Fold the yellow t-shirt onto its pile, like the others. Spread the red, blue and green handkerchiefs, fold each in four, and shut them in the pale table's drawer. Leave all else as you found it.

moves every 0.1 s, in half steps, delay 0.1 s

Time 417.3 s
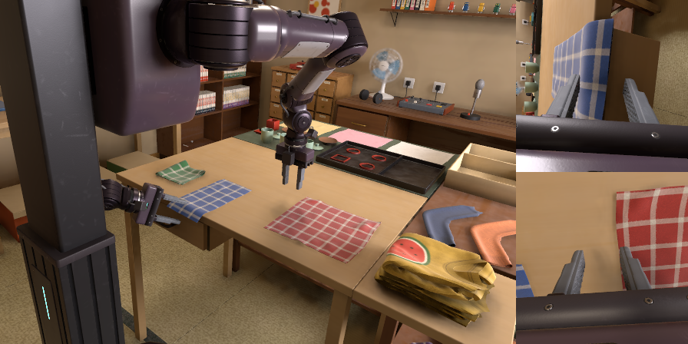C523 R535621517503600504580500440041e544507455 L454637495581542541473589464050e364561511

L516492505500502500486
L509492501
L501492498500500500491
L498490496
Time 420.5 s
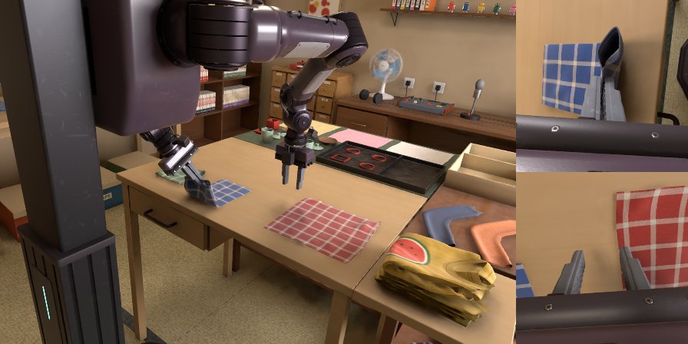C523 R535621517503600504580500440041e544507455 L466617508557582509446545429003e360532533

L512482515479500517500
L513482516479500517500
L515488517479500517500
L517492518480500520500
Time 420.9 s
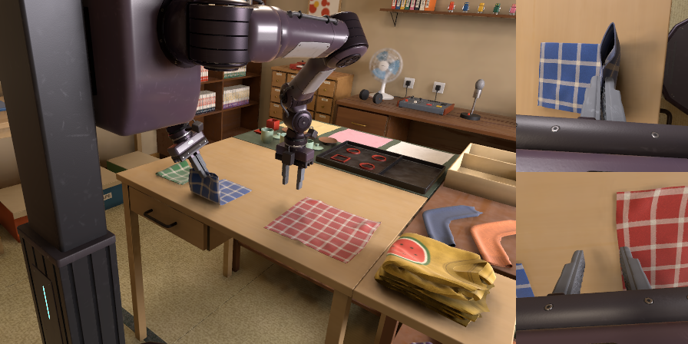C523 R535621517503600504580500440041e544507455 L469613512547588495442527423003e367531538

L517494521480500520500
L517498521480500520500
L517506521478500519500
L517514521478500519500
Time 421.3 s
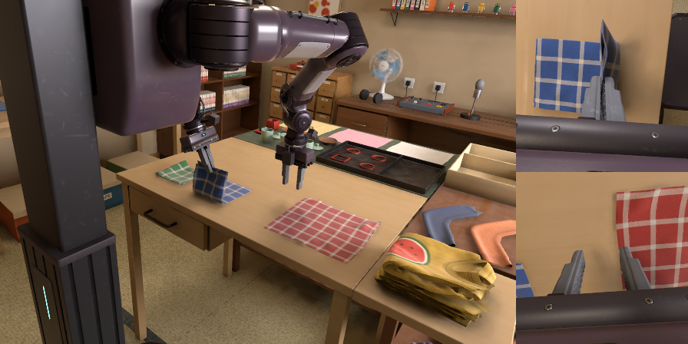C523 R535621517503600504580500440041e544507455 L473613517533592481439505421003e379532542

L517518521480500520500
L517520521480500520500
L517522521481500519500e571502505
L517522521483500515500e574500503
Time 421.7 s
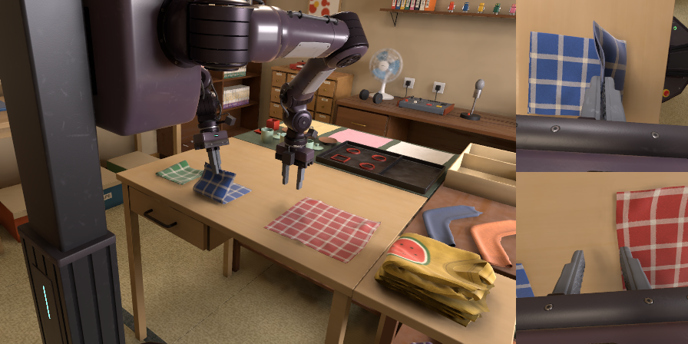C523 R535621517503600504580500440041e544507455 L477618523520592465440483422003e394534544

L517522521483500515500e578496501
L516522520486500515500e582490499
L514518519491502511500e570488495
L512512515493500507500e557490494
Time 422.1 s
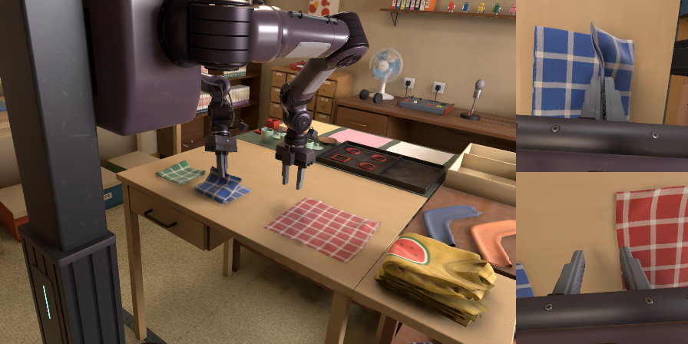C523 R535621517503600504580500440041e544507455 L481623528509588454443467425003e409532543

L508510510496500507500e550494492
L508510510497500505500e549494491
L508510510497500505500e554494490
L508508513497500505500e553496484
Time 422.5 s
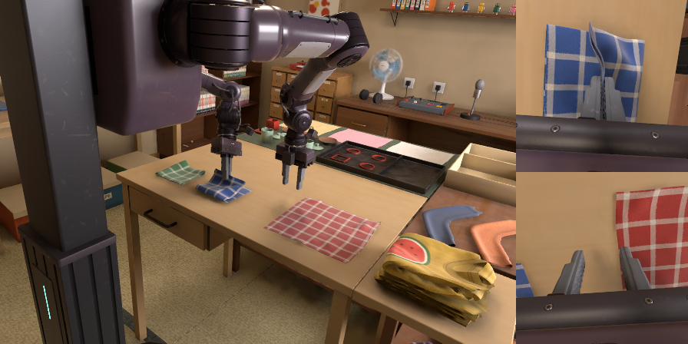C523 R535621517503600504580500440041e545507455 L483626531505587450445461426003e418531542

L505504508e538500489
L500500500
L498498496500500500500
hold
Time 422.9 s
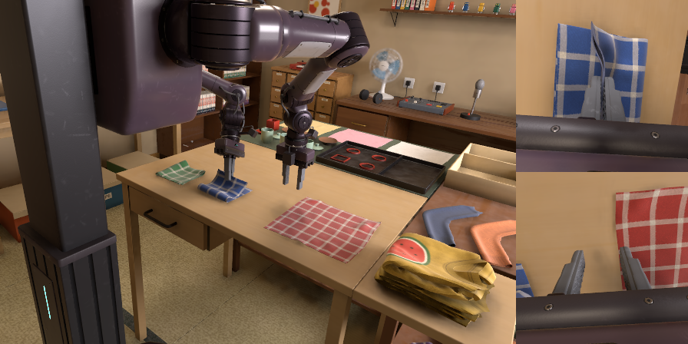C523 R535621517503600504580500440041e544507455 L484627532504586449445459427003e422530541

hold
hold
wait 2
L496498495
hold
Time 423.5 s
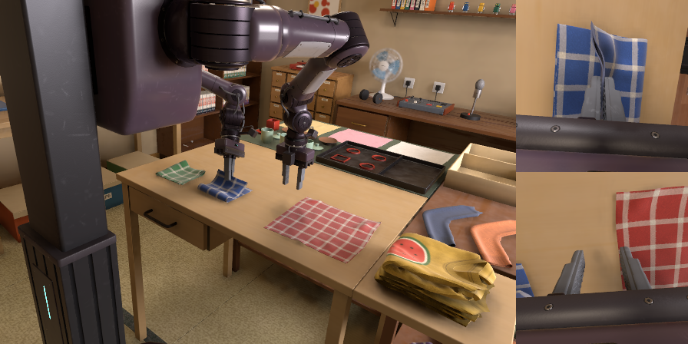C523 R535621517503600504580500440041e544507455 L484627532503586449445459427003e422530541

hold
hold
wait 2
L502502504497500501500
L507506512496500502500
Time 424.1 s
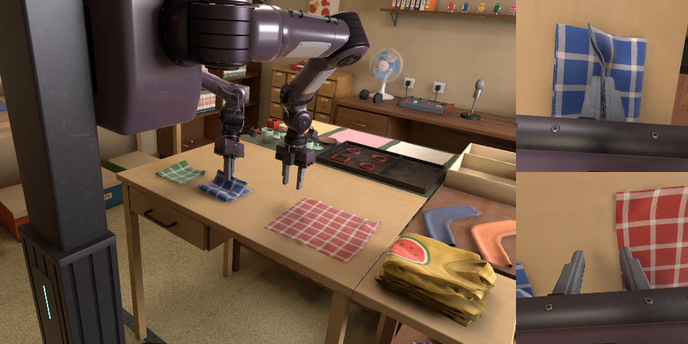C523 R535621517503600504580500440041e544507455 L484627533503585448445458427003e423531540

L510508514496500502500e559496476
L510508511496502502500e562494471
L507508512498500503500e564502463
L508504513499500502517e561508458
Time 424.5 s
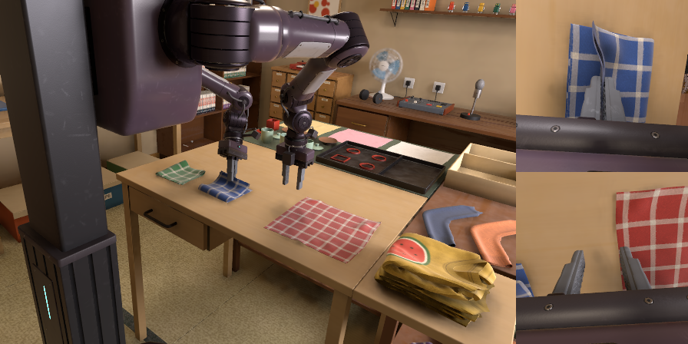C523 R535621517503600504580500440041e545507455 L487629536501584445446455429003e435530535

L507500507e541506470
Le519500486
L495496497
L495498497
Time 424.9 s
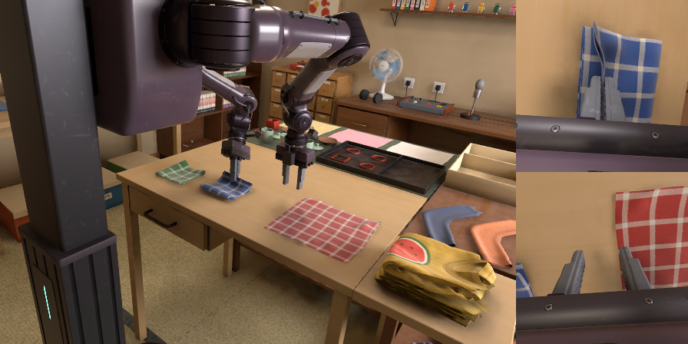C523 R535621517503600504580500440041e545507455 L488630538501584445446454429015e439530532

L495498497e508500495
L497498498e506498494
L502498504504500498500e505500496
L506500509509502497500e505500496
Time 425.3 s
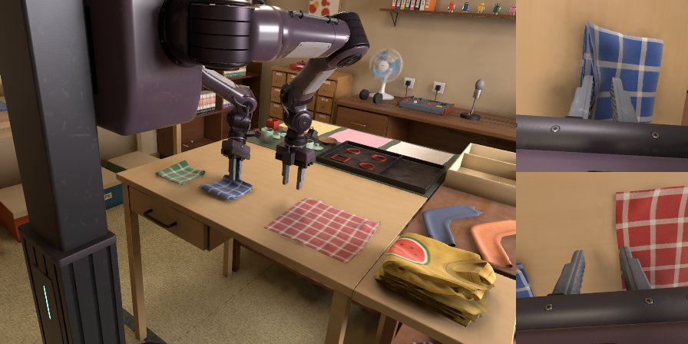C523 R535621517503600504580500440041e545507455 L489630539502584446446456429020e439530532

L507500512512502496500e504500498
L508500513512502496500e504498498
L508502513514502497500e501496498
L510500514517502496500e497496505
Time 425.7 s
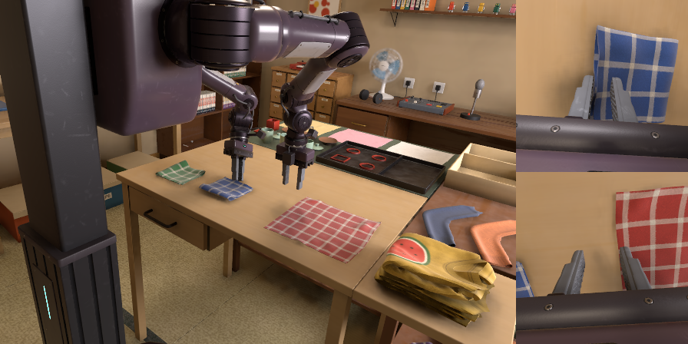C523 R535621517503600504580500440041e545507455 L492631543503589454443464426020e438529533

L512498515518502495500e494496506
L512498515518502495500e494496506
L510484507517502496500
L508468498518502498500
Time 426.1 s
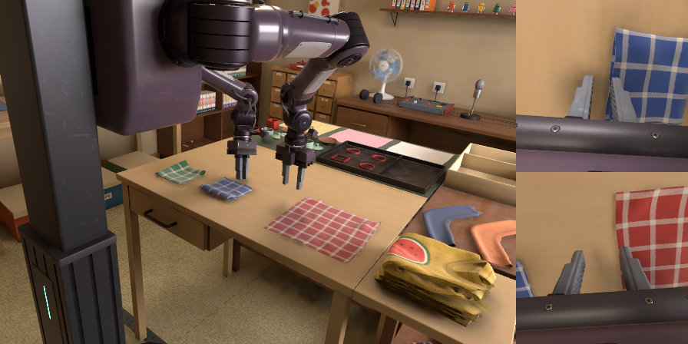C523 R535621517503600504580500440041e545507455 L495630546505594466441476423020e434526536

L509460497520502499500
L509462497517502499500
L507476497510502499500
hold
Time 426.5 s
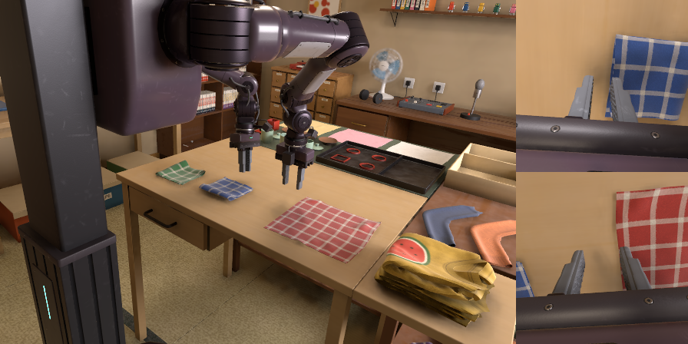C523 R535621517503600504580500440041e545507455 L497622546506597478440486422020e430521540

hold
hold
hold
hold
L496498495
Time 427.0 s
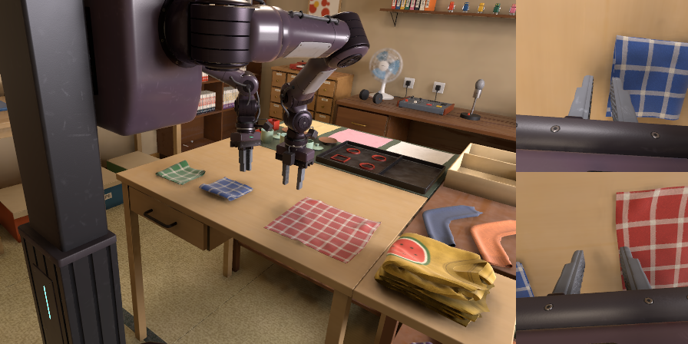C523 R535621517503600504580500440041e545507455 L497623546505597478440486422020e430521540

hold
hold
hold
B500497500
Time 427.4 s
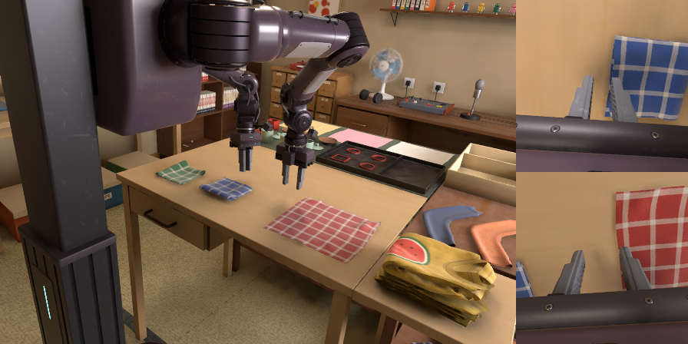C523 R535621517503600504580500440041e545507455 L497623546505597478440486422020e429521540

B500488500
B500475500
B500463499
L505498492 B501453498
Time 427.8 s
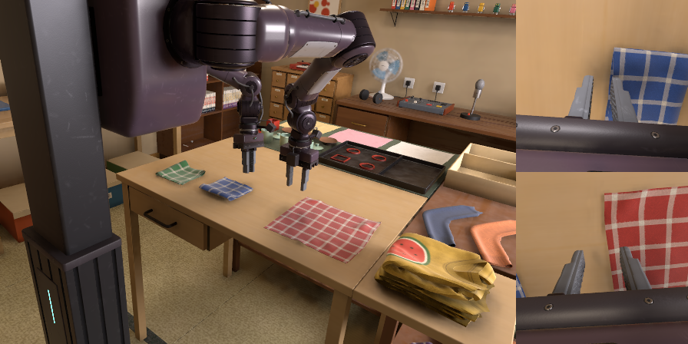C523 R542621512504600504580499440041e553507448 L504623540506597478440485422020e438521534

L504498493502500501500 B501447498
B501444499
B500445500
L493498500 B500449500
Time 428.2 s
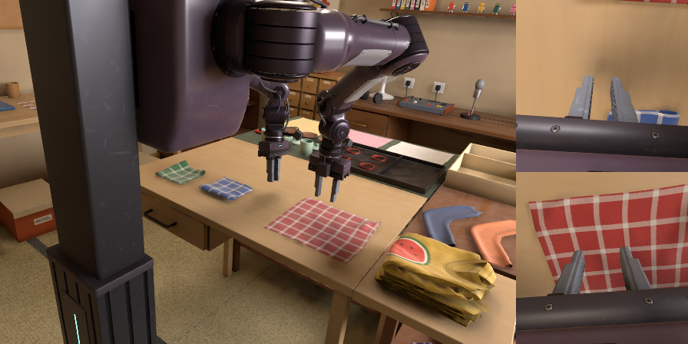C523 R563621496503600504580500439041e572507434 L526623525505597478439486422020e457521520

B500456499
B501465499
B501477499
B500490500
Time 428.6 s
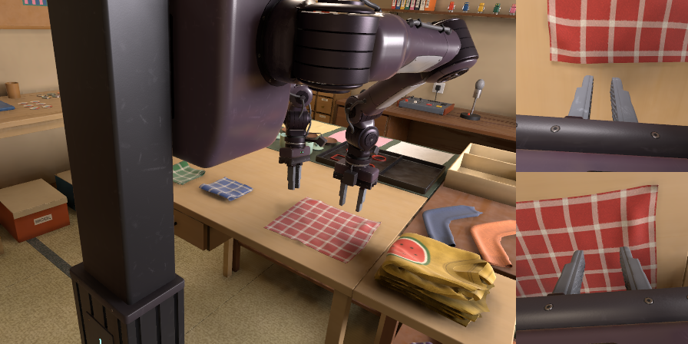C523 R577621486503600504579500439041e585507424 L539623515505598478439486422020e470521511

hold
hold
hold
hold
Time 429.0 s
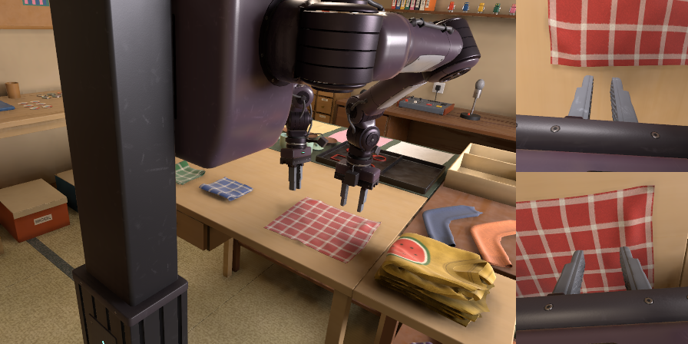C523 R575621487503600504580500439041e585507424 L537623516505597478439486422020e470521510

hold
hold
hold
hold
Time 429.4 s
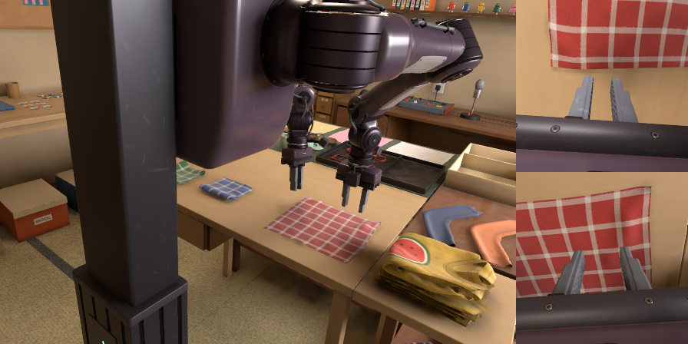C523 R576621486503600504579500439041e585507423 L539623515505597478439486422020e471521510

L494498484503508499500
L492498468506516499500
L492498461506518499500
L491498458506520499500
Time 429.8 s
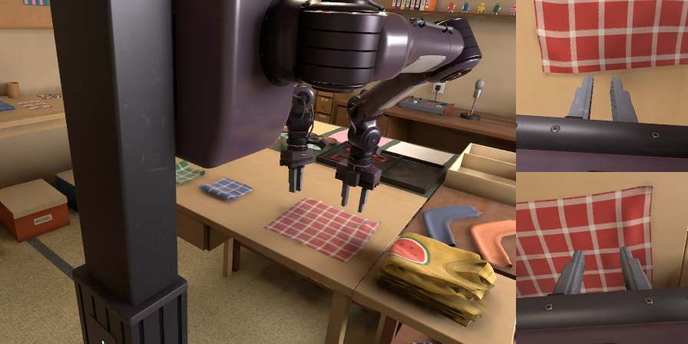C523 R576621486503600504579500439041e585507424 L537623510504598481432488427020e469520511

L491500456506522499500
L492500457507524500500
R499500502 L491498456508526498500
R497502505 L493498452508526498503
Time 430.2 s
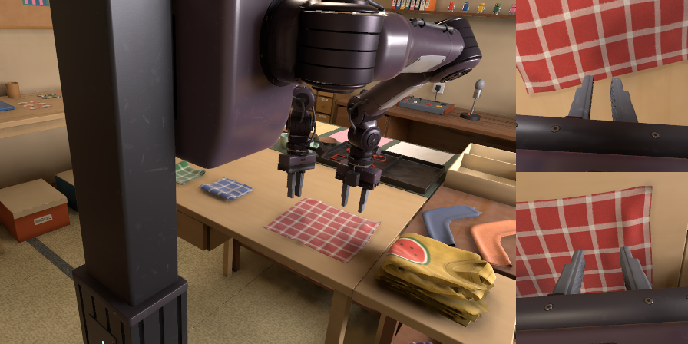C523 R576621486503600504579500439041e585507424 L536623500502599486420493441020e469519511

R495502508501500498500 L493500452508526498500
R495504508 L493500452508528498506
R495504508 L493500452508530498500
R495504511503500499500 L494498453508530498509
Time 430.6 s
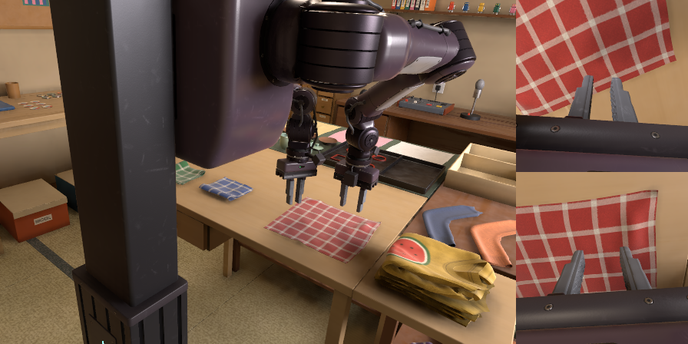C523 R575622489504600504579500439041e583508426 L535623490501600492409497459026e471519511

R496504514 L498498456510530499500
R494504513 L500500457510532499503e531490485
R494504513501498498500 L500500460508532498500
R494506513 L501500462507532500503
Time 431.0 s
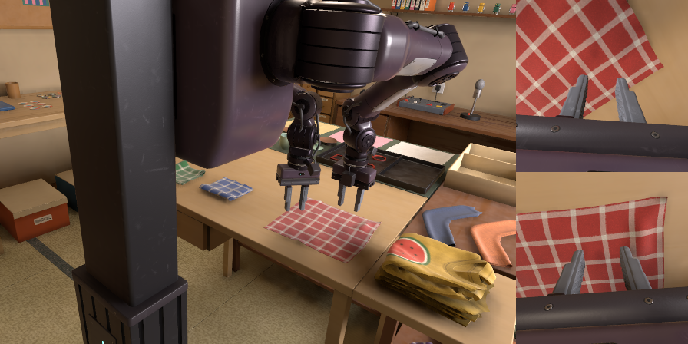C523 R575623492504600506580500440041e581510428 L535623481500600499402500482032e476517508

R493506515503500499500 L503502462506532499500
R493506515503500499500 L502502463506532499503
R496504514502500497500 L504504464506532499500
R494504513 L506504466504532498503
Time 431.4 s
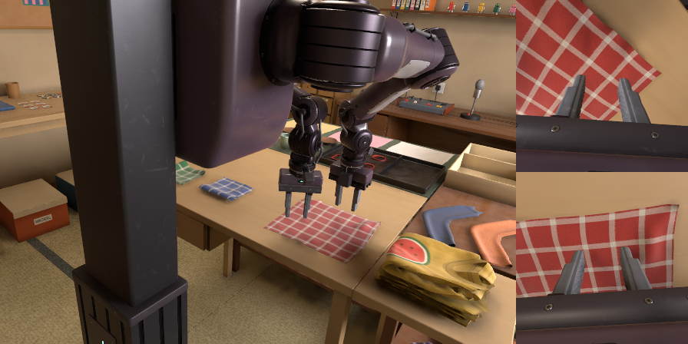C523 R574625495505600507580500440041e578512430 L536624473501600503400501507038e482516505

R493506515 L505506467503530499500
R493506515503498499500 L504506472503530499500
R494504513 L506508473504530498500
R495504511501500498500 L506508476506528499500
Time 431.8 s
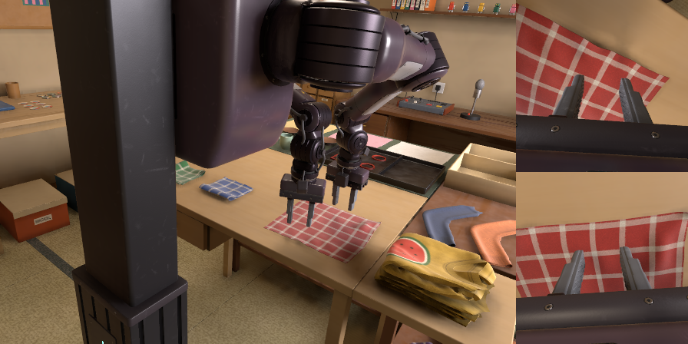C523 R573627499506599508580500441041e576514432 L537626466503600505405501531041e486516501

R495504511501500498500 L506508476504526501500
R495504511 L507506478503524499500e522496481
R495504511501500498500 L505506482504522498500
R493504510 L505506484504520498500
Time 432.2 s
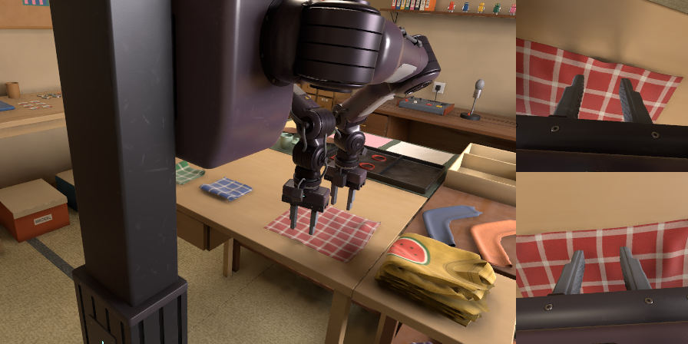C523 R572628502507599509580500441041e573516434 L539628462505600508412500548041e491516497

R495502508503500499500 L507506485501520498500
R496502507 L505506489501518498500
L503502492
L501500496500502500500
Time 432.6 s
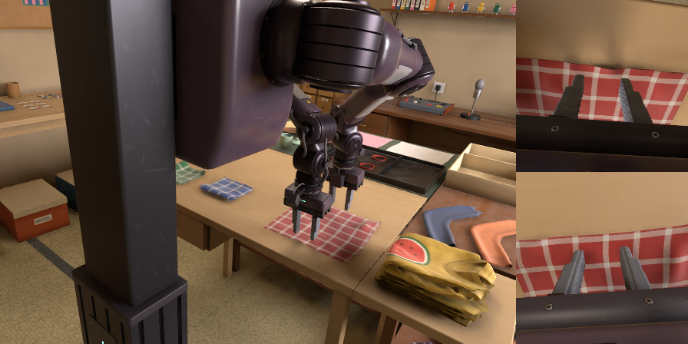C523 R571629504507599510580500441041e572517435 L541629459507599508419500558041e493516495

L498498499
hold
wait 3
L499498502
R498496499
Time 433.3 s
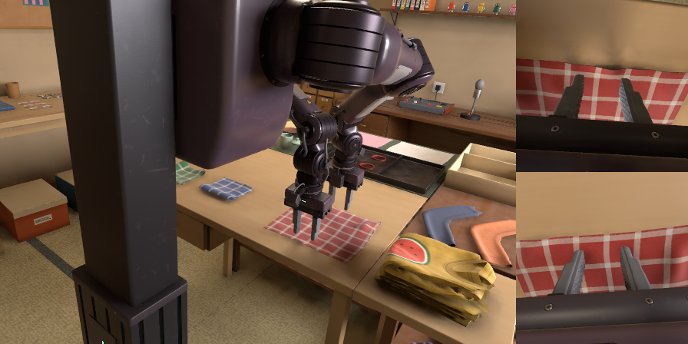C523 R571629504507599510580500441041e572517435 L541629460506599508419500558041e493516495

hold
R497498498 L498500499
hold
R498502499 L498502499
R500506500 L500506500
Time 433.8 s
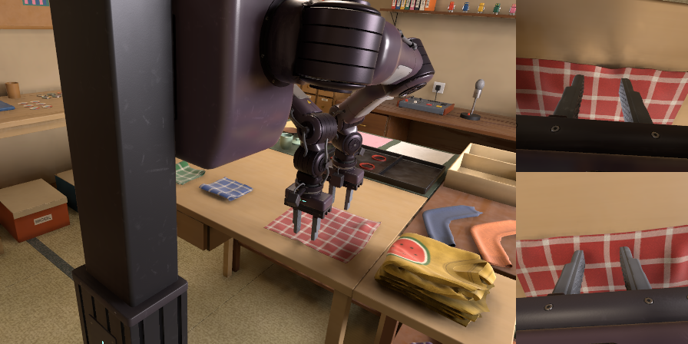C523 R571629504507599510580500441041e571517435 L541629460506599508419500558041e493516495

R498510499 L500510500
R501512498 L500512500502502501500
R501512498 L500512500
R501510498499500497500 L500512500
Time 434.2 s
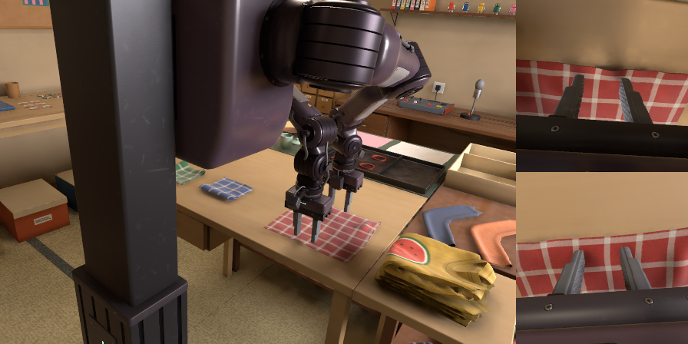C523 R571632504507599510580500441041e570519436 L541632460506599509419500559041e493518494

R499506497 L500508500
hold
hold
R498500499
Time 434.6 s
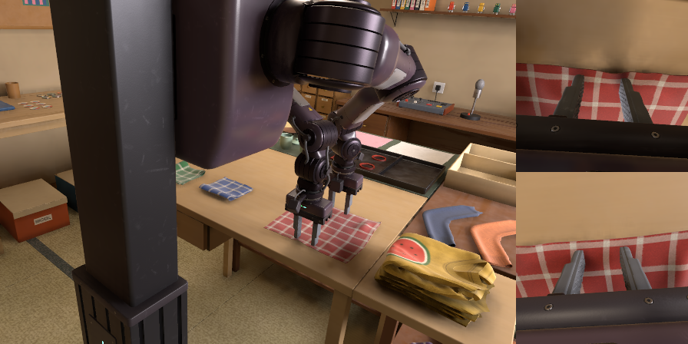C523 R572633504508599510580499441041e569520436 L541633460506599509419499559041e494519493

R499504497 L498500499
R499506497
R498506499 L498502499
R497510498
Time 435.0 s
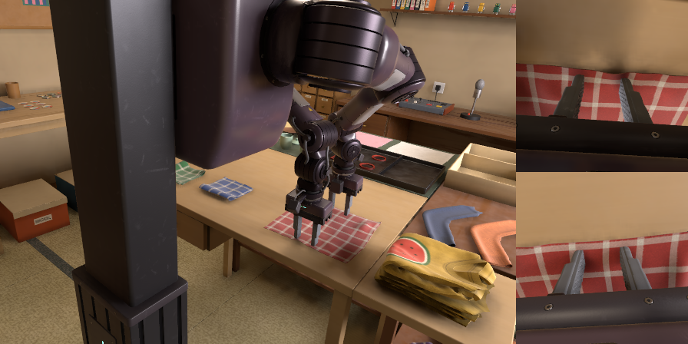C523 R572634504508599510580499441040e569521436 L541633460506599509419499559041e494519493

R498512496 L498500499
R499510497
L499502502
R498508496500500500495 L499502502500500500495
